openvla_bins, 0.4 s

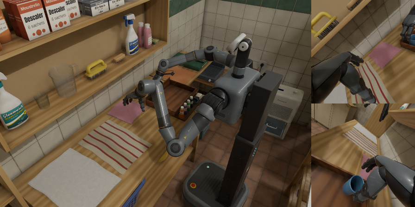R 2 -80 1744, 1 78 62, -69 45 -56, 77, tips 16 0 123, 28 93 125, 6 93 125, -13 40 67. L -119 13 1404, 0 78 62, 77 40 -51, 96, tips 17 13 122, 29 -106 123, 6 -107 125, -18 -107 121. Base. Camera 1969, 0 -78 -62

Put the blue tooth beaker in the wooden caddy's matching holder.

129 136 138 128 128 128 204 128 128 128 128 128 128 128 128 128 128 128 128 128 128 128 128 128 128 255 128 128 128 128 128 128 128 128 128 128 128 128 128 128 128
